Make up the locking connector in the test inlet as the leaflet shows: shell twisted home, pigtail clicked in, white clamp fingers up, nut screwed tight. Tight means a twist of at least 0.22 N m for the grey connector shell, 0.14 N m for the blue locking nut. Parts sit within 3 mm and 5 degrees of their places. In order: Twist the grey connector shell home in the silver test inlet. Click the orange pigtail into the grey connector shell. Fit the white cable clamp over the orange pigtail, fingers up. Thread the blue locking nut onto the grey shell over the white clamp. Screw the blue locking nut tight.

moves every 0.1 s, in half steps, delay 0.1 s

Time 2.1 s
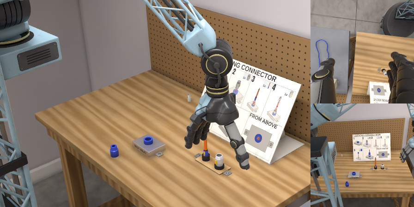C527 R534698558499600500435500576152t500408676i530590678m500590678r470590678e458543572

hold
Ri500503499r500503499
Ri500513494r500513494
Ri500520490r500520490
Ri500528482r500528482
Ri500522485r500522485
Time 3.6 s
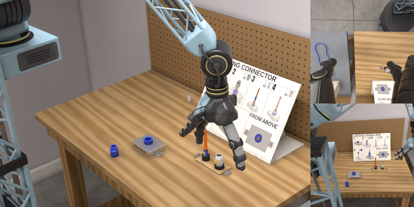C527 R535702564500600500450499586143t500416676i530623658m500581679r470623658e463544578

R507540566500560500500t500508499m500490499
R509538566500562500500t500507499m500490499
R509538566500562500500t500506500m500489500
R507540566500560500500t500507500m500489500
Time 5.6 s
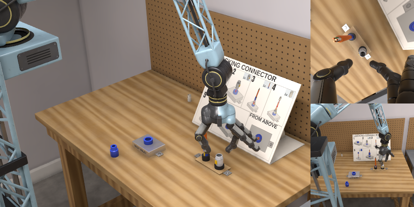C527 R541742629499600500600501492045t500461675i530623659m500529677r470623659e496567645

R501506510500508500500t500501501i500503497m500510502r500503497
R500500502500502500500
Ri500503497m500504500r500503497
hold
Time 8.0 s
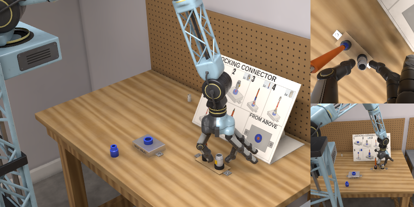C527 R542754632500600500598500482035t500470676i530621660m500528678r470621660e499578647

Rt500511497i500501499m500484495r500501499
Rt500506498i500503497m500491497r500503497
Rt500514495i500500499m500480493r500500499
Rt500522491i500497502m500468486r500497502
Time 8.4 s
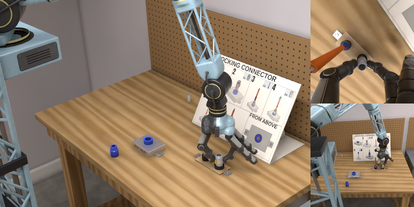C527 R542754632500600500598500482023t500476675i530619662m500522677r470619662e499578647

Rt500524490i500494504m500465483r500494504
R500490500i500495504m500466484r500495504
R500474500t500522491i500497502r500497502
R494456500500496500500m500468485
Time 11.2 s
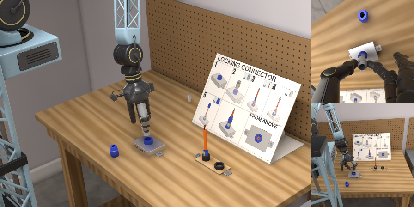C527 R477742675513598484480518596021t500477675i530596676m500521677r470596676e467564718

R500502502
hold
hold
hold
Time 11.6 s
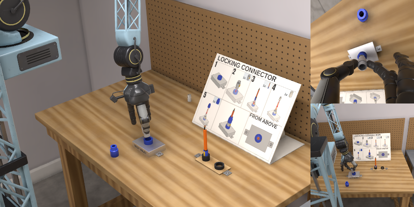C527 R477743675513598484480518596021t500477675i530596676m500521677r470596676e467564719

R502506496498492502500
R504512494494486502500
R504514496494484502500
R500508500496482504500
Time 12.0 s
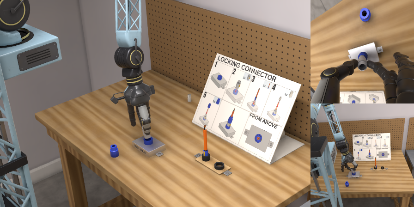C527 R478744675513598483475519595021t500477675i530596676m500521677r470596676e467566720

R498504500496482504500
R500504500496482502500
R498504502498482502500
R498504502498482504500
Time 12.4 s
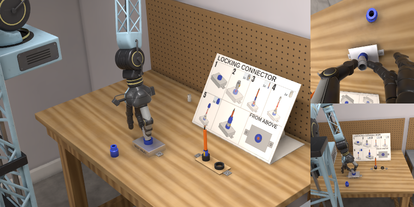C527 R478746675513598482463521590021t500477675i530596676m500521677r470596676e465568723

R498504500498482504500
R500506500500482506500
R502506498507482510500
R506504494515482513500e560484416
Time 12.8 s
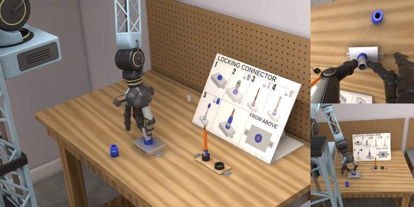C527 R477746675512598483450521584021t500477675i530596676m500521677r470596676e465569723

R505502492513488511500
hold
R498498500502500502500t500519492i500498500r500498500
hold
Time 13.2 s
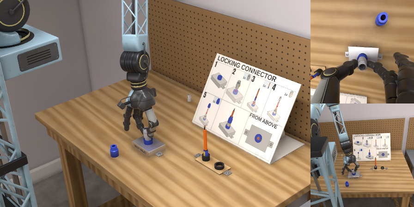C527 R478747674506599491442511581021t500477675i530596676m500521677r470596676e474566711

hold
R502502498504500504500
R502502498507500508500t500522491m500466484
R506502496511500513500m500466483e546486413
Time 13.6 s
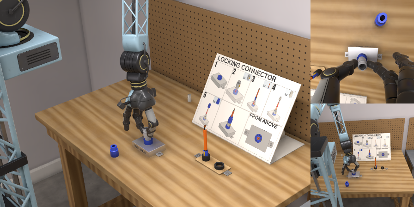C527 R478747674505600492442510581021t500477675i530594676m500521677r470594676e475566708

R506500494513500515500t500523490m500465483
R506502496511500513500
R504506496509500509500
R502510498
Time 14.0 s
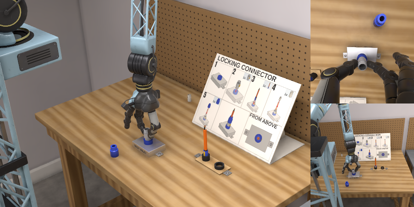C527 R479747673496600499441499581020t500477675i530594676m500521677r470594676e485563689

R500512500
R500510500
R500504500500502500500
R500502500500518500500
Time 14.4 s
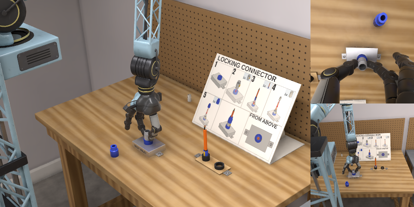C527 R479749673494600501441496581020t500478675i530594676m500521677r470594676e488565684

R500502498500540502500
R500502498502562502500
R500502498502576500500
R500502498500580500500
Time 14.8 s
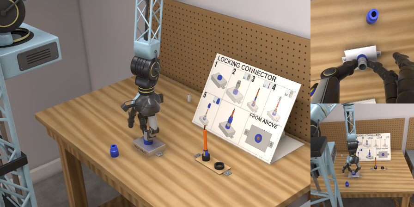C527 R479750673494600503464495593020t500478675i530594676m500521677r470594676e490565679

R502502498500576500500
R502502498500562500500
R502502498500544500500
R502502498500528500500
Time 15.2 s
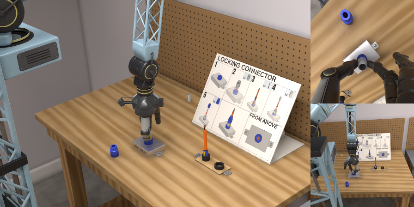C527 R479750673496600505515496599020t500478675i530594676m500521677r470594676e491565674

R502502498500520500500
R502502498500514500500
hold
hold
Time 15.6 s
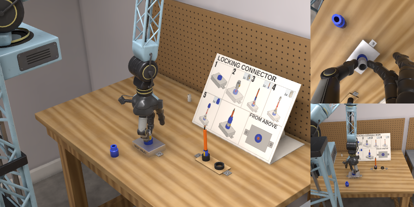C527 R479750673497600505530496595021t500478675i530594676m500521677r470594676e492565672

R502502498500502500500t500514495m500476490
Rt500503499m500494498
Rt500499500m500500501
Rm500499500
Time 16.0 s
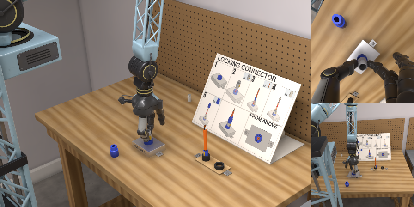C527 R479750673497600505529496595023t500477675i530594676m500523678r470594676e492565672

Rt500499500m500499500
R504500500t500499500m500500499
R518500495t500496500i500502499m500503499r500502499
R535500487500502498500t500490500i500513493m500507499r500513493
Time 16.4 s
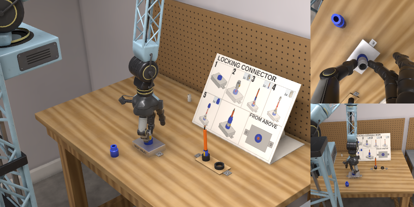C527 R479750673497600505530496595025t500476675i530594676m500524678r470594676e492565671

R553498478t500491501i500517491m500508500r500517491
R562496470498500500500i500521488m500505501r500521488
R575492461i500514491r500515491
R585490454496500498500i500512491r500512491
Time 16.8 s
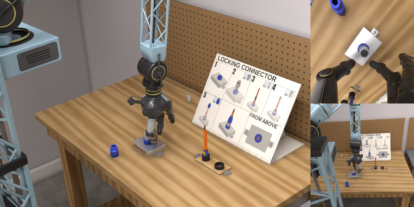C527 R489749669498600505531496595040t500468675i530610668m500531678r470610668e493564664

R589488450i500509493r500508493
R587490450496498498500
R587490450r500504497
R587490452498498498500
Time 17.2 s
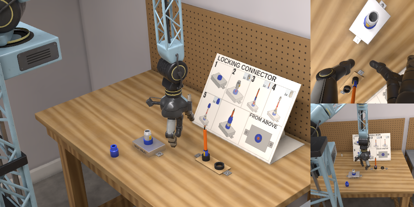C527 R507747659498600502530498595042t500467676i530624658m500532678r470623658e494563651

R585490452498500498500
R577492456498500498500
R560494466498500498500
R540494477
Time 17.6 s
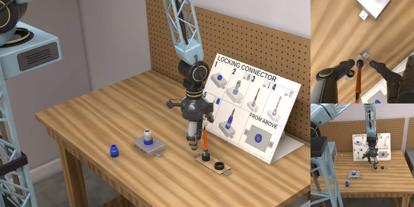C527 R527745648499600500530500596042t500467676i530624657m500532678r470625657e495566637

R521496488
hold
R502500500
hold
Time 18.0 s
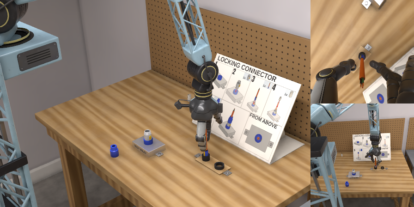C527 R531745646499600500530500595042t500467676i530624657m500532678r470625657e495566635

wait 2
Rt500503500m500496500
Rt500505500m500494500
hold
Rt500505500m500494500
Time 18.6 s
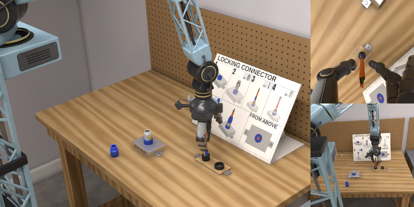C527 R531745646499600500530500595035t500469676i530624657m500528678r470625657e495566635

Rt500505500m500494500
Rt500505500m500494500
Rt500505500m500494500
Rt500505500m500494500
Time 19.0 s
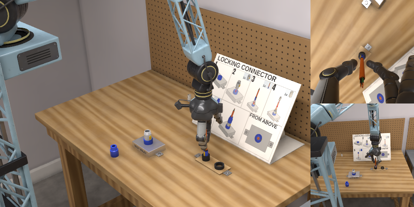C527 R531745646499600500530500595023t500475676i530624657m500521678r470625657e495566635

Rt500505500m500494500
Rt500505500m500494499
Rt500505500m500494499
Rt500505500m500494500
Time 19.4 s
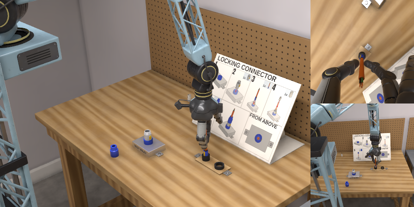C527 R531745646499600500530500595011t500480676i530624657m500514678r470625657e495566635

Rt500501500m500499500
Rt500508497i500498501m500486494r500498502
Rt500517492i500495504m500473485r500495505
Rt500523488i500492506m500465479r500492507
R500490500i500492506r500492507
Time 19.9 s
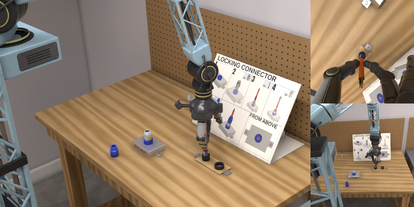C527 R531745646499600500530500595006t500482676i530622659m500512678r470623659e495566635

R498474500t500523489i500492506m500466480r500492506
R496460502500498498500i500492505r500491506
R492452505500494500500t500522490i500492505r500493505
R479456512500482500500i500492505r500492505
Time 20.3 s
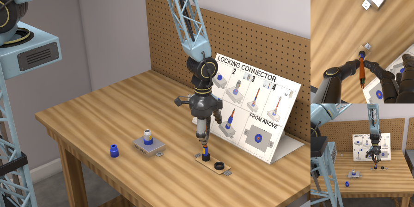C527 R530739646500600500529500596005t500483675i530611667m500512677r470611668e493559635

R458468523500462500500i500492505r500492505
R440482532500448500500i500492505r500494503
R430488537500442502500i500492504r500495503
R430486537502440502500i500491504r500496502
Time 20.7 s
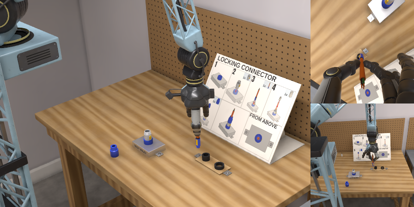C527 R523733650500600500505500600005t500483675i530603672m500512677r470604672e490554637

R428482537502440502500r500496502
R428480537502440502500
R429480541502440502500
R429480539500440502500r500497501
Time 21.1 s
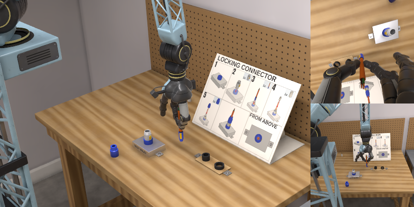C527 R508730658499600502462498592005t500483675i530595676m500512677r470599675e487547643

R428480537500440502500
R429478539502440502500
R429474539500442502500r500498501
R430474537500442502500
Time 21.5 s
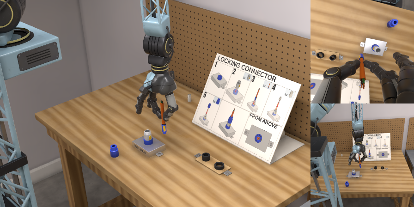C527 R493725666498600502426497567005t500483675i530595676m500512677r470596676e483541654

R434478535500444502500
R450494528500456502500
R473516516500476502500
R490526505
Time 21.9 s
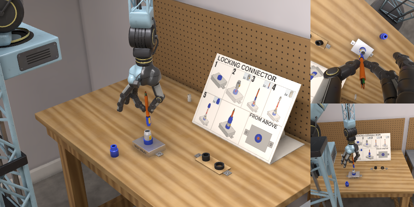C527 R480721673496600501406496533005t500483675i530595676m500512677r470595676e476536670

R498518500
R498508500500500500500
hold
hold
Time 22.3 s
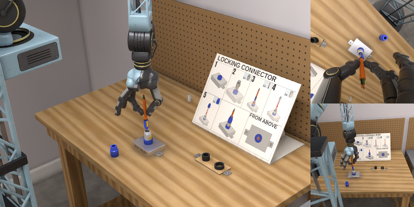C527 R478725673495600501405495530005t500483675i530595676m500512677r470595677e477540676

hold
hold
hold
R500510500500496500500
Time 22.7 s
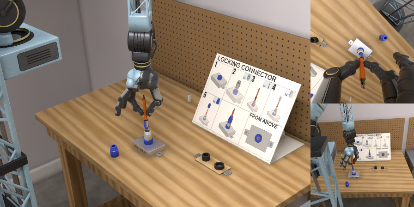C527 R478725673495600501405495530005t500483675i530595676m500512677r470595677e477540676

R502520498500494500500
R502522498
R502516500502498500500
R502512500
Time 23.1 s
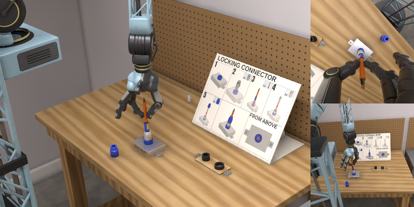C527 R478728673495600501404495527005t500483675i530595676m500512677r470595677e478543679

R500510500
R500508502
hold
R500500498
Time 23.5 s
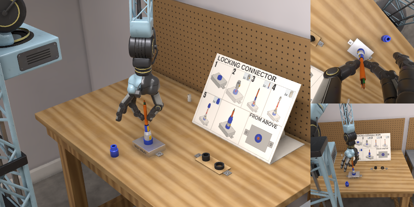C527 R479731673495600501404495527005t500483675i530595676m500512677r470595677e479546682

hold
hold
hold
R500516500
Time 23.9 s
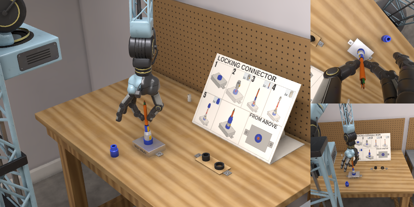C527 R479731673495600501404495527005t500483675i530595676m500512677r470595677e479546682

R500532500
R500540502e511542535
R500536502500498500500e508540531
R500528498e506532526
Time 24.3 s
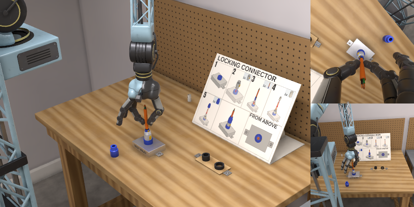C527 R479737673495600501404495526005t500483675i530595676m500512677r470595677e481554688

R500520500e503524520
R500516500e503518516
R498520500e503522516
R500518500e503520514
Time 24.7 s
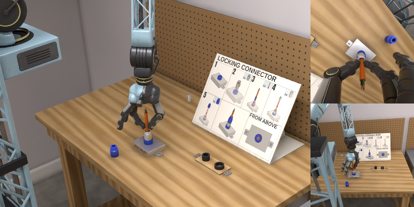C527 R479740673495600501403495526005t500484674i530595676m500512677r470595677e482556690

Re503518512
R498512500
R498506500
R498502500
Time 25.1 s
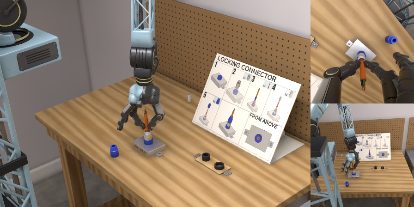C527 R479740673496600501403495526005t500484674i530595676m500512677r470595677e481556690

R498496500
R498496500
R500496500
hold
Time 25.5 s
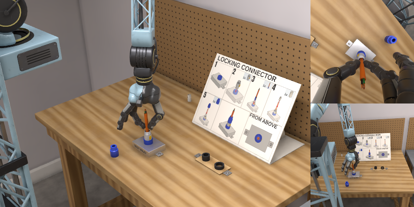C527 R479740673495600501403495526005t500483675i530595676m500512677r470595677e481556690

hold
Rt500511495m500482492
R498498500t500499500m500499500
Rm500501500
hold
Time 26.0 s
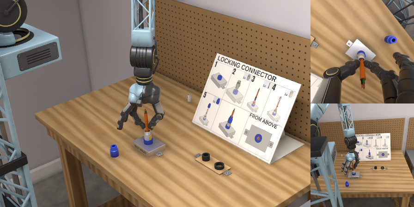C527 R479739673495600501403495526008t500482675i530595676m500513678r470595677e481556690

R500500500t500500499
R500500504t500499500i500502499m500501500r500502499
R505498520t500495500i500504498m500505500r500504498
R513498541t500490500i500516491m500512500r500516491
R522502563t500488500i500520489m500513500r500519489
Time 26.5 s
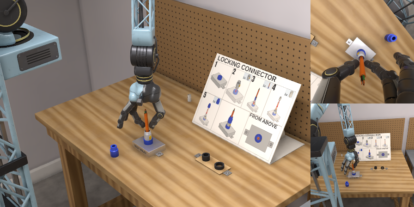C527 R479739676495600501403495526014t500479675i530597675m500516678r470597675e481555689

R534506578500500498500t500492500i500517490r500522486
R545508591t500497501i500515490r500515489
R549510599500500498500i500510492r500510492
R551512599i500508494e521526480
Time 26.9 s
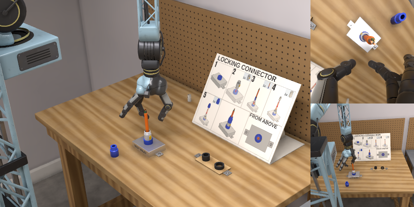C527 R487741693496600501403496526035t500470676i530619662m500527678r470620661e483555686

R551514601500500498500r500505496e518532495
R551512603r500505496
R549512601
R551512599502502498500
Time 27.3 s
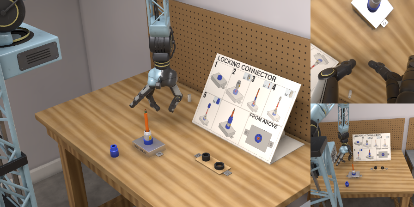C527 R497743714497600500403497526034t500470676i530625657m500528678r470624658e487562682

R551512601502502496500
R549512603
R549512603
R551514599500500498500
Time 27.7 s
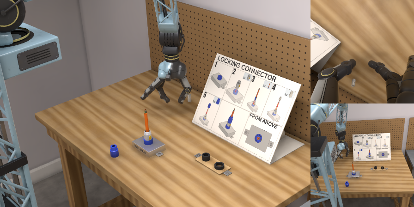C527 R508746736498600500404498526034t500470676i530624657m500528678r470623658e490572686

R551512599
R547512599
R545512593
R537510572502500496500
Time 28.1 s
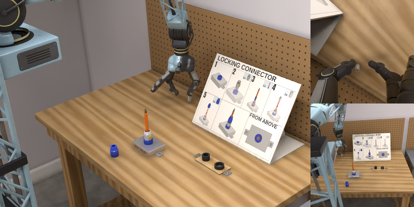C527 R519749759498600499404498526034t500470676i530624657m500528678r470623658e490589694

R526506550
R512502525
R505500508
hold
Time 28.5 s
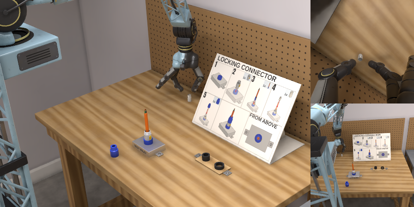C527 R523750766500600500404500526034t500470676i530624657m500528678r470623658e489593698

hold
hold
R504518498
R508536493
